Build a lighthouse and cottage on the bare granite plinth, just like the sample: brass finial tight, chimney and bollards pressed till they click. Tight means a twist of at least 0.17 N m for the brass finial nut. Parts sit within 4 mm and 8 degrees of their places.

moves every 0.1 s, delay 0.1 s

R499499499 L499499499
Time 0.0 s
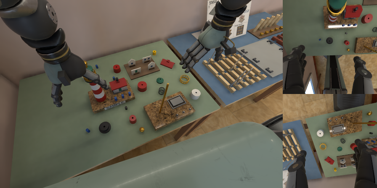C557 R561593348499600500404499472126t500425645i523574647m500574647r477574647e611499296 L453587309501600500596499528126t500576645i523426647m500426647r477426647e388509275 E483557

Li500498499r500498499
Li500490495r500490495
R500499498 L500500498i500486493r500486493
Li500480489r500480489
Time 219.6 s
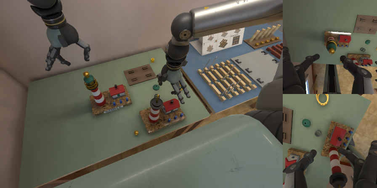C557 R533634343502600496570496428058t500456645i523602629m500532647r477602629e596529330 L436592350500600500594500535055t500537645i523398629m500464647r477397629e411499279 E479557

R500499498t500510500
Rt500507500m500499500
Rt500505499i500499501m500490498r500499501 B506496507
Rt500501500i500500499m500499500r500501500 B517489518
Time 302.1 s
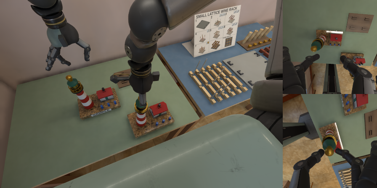C557 R500610316500600499468501595029t500476645i523602629m500522646r477601631e564500328 L437592350500600500594500535055t500537645i523398629m500464647r477397629e412499279 E479557

R500500498500487500500
R500499499
hold
Rt500502500m500499500r500502498
R500500499500501500500t500505500m500496500
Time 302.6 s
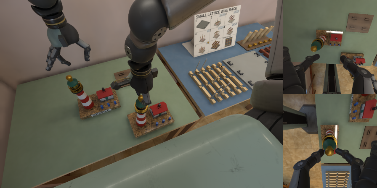C557 R500610316500600499457501590029t500476645i523602629m500522646r477601631e564500328 L437593350500600500594500535055t500537645i523398629m500464647r477397629e412499279 E479557

R500500499500502500500
R500499499500503500500t500505500m500496500
R500499499500506500500t500500499m500496500
R500499499500517500500m500496500
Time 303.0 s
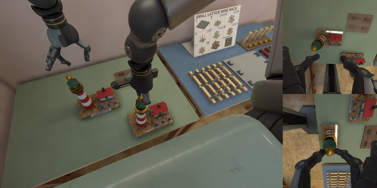C557 R500610316500600499461501592022t500479645i523602629m500519646r477600631e564501328 L437592350500600500594500535055t500537645i523398629m500464647r477397629e412499279 E479557

R500499499500530500500t500503499m500498499e499501500
R500500498500543500500t500509498i500498502m500491497r500500499
R500500498501553500500t500514496i500495504m500485494r500497502
R500499498501557500500t500514495i500494505m500482492r500494505
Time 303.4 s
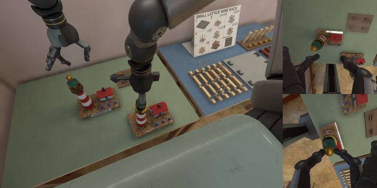C557 R500610316500600499511501599020t500480645i523602630m500518646r477599632e565502329 L437592350500600500594500535055t500537645i523398629m500464647r477397629e412499279 E479557

R500499499500558500500i500494505m500481492r500494504e501504503
R500500499500557500500i500494505r500496503
R500499499500558500500i500493505r500497502
R500499498500559500500i500493504r500494504e501505503
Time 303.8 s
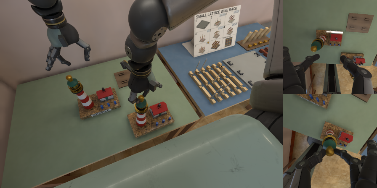C557 R500610316500600499582500557018t500481644i523595636m500517646r477592638e565504330 L437592350500600500594500535055t500537645i523398629m500464647r477397629e412499279 E479557

R500499498500558500500i500493504r500496503
R500499498500558500500i500493504
R500499498500558500500i500493504r500499501e500504502
R500499498501558500500i500494503r500501499
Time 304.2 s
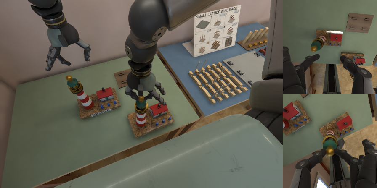C557 R500610316500600499597500474018t500481644i523586640m500517646r477588641e566506331 L437592350500600500594500535055t500537645i523398629m500464647r477397629e412499279 E479557

R500499498501558500500i500494503
R499499498500558500500i500495503e499505503
R499499498499559500500r500498501
R499499498500558500500i500497502r500496502e499504502
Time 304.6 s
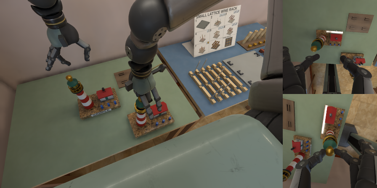C557 R500610316500600499542499409018t500481644i523580644m500517646r477588640e566508332 L437592350500600500594500535055t500537645i523398629m500464647r477397629e412499279 E479557

R499499498500558500500
R499499498500558500500r500496502
R499499499500558500500r500496502e498504502
R499499499500559500500
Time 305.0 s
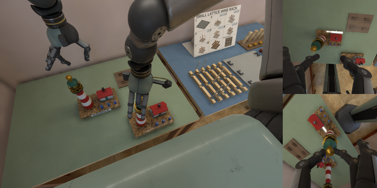C557 R500610316500600499469499405018t500481644i523578645m500517646r477584642e566509333 L437592350500600500594500535055t500537645i523398629m500464647r477397629e412499279 E479557

R499499499500558500500r500496502
R499499499500558500500e500504502
R499499500500558500500
R499499500501558500500
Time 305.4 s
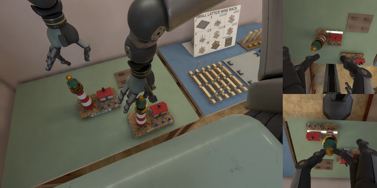C557 R499610316500600499404500473018t500481644i523578645m500517646r477580644e566511334 L437592350500600500594500535055t500537645i523398629m500464647r477397629e412499279 E479557

R499499500501558500500e500504502
R500499500500558500500
R500499500500554500500
R500499500500534500500e500502501
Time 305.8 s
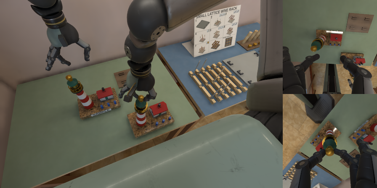C557 R500610316500600499412501547018t500481644i523578645m500517646r477580645e566512335 L437592350500600500594500535055t500537645i523398629m500464647r477397629e412499279 E479557

R500499499500512500500
hold
hold
Rt500510497m500486495r500499500
R500499499501498500500t500503499m500495498
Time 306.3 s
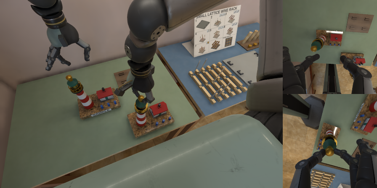C557 R500610316500600499430501571018t500481645i523578645m500517646r477580645e566513335 L437592350500600500594500535055t500537645i523398629m500464647r477397629e412499279 E479557

R500499499501491500500t500499500m500501500r500501500
R500499499500482500500r500501500
R500499499500466500500t500499500m500501500
R500500499500452500500e499497499
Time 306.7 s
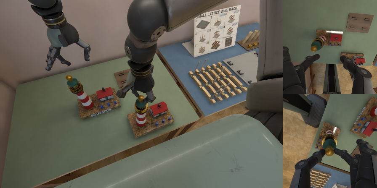C557 R500610316500600499421500561022t500479645i523578645m500518646r477580645e566513335 L437592350500600500594500535055t500537645i523398629m500464647r477397629e412499279 E479557

R499500498500445500500t500497500m500503500
R499499498500443500500e498496498
R500499498500443500500t500497500
R500499498500443500500t500499500i500506497r500505497e499496498
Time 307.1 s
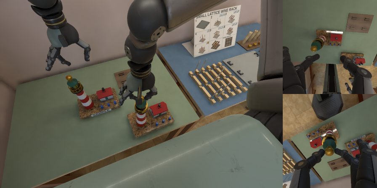C557 R499610316500600499403500478027t500476645i523578645m500521646r477580645e566511334 L437592350500600500594500535055t500537645i523398629m500464647r477397629e412499279 E479557

R500499498500443500500i500514492m500501500r500512493
R500499498500443500500i500517490m500501500r500517489
R501499498500444500500i500516490m500501500r500516489e498496497
R501499499500443500500i500512491m500501500r500511491
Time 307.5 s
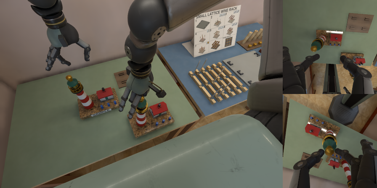C557 R499610315500600499452499412028t500476645i523591638m500522646r477592637e566509333 L437592350500600500594500535055t500537645i523398629m500464647r477397629e412499279 E479557

R500499499501443500500i500508493r500507494
R500500499500443500500i500504496r500504496e497496498
R500500499500443500500i500502498r500503498
R500499499500444500500i500505495
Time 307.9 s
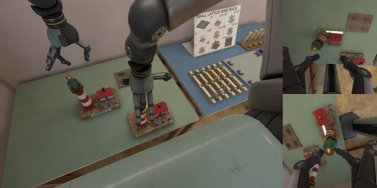C557 R500610316500600499534499406029t500476645i523597634m500522646r477601630e566507332 L437592350500600500594500535055t500537645i523398629m500464647r477397629e412499279 E479557

R500499499501443500500e498496498
R500499499501443500500
R500499499500443500500e499496497
R500499499500443500500
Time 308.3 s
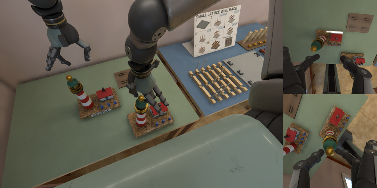C557 R500610316500600499593500464029t500476645i523598633m500523646r477603629e565505331 L437592350500600500594500535055t500537645i523398629m500464647r477397629e412499279 E479557

R500499499500443500500e499496498
R500499499500443500500
R500500499500444500500e498496498
R500500499500443500500
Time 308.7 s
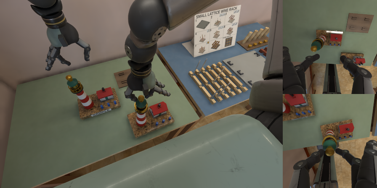C557 R500610316500600499589500546029t500476645i523598633m500523646r477602629e565504330 L437592350500600500594500535055t500537645i523398629m500464647r477397629e412499279 E479557

R500499499500443500500
R499499499500444500500e498496498
R499499498500443500500
R500499498500447500500
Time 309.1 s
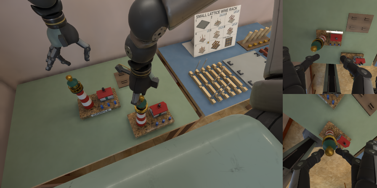C557 R500610316500600499524501597029t500476645i523598633m500523646r477602629e564502329 L437592350500600500594500535055t500537645i523398629m500464647r477397629e412499279 E479557

R500499499500467500500e498497498
R500499499500488500500
hold
hold
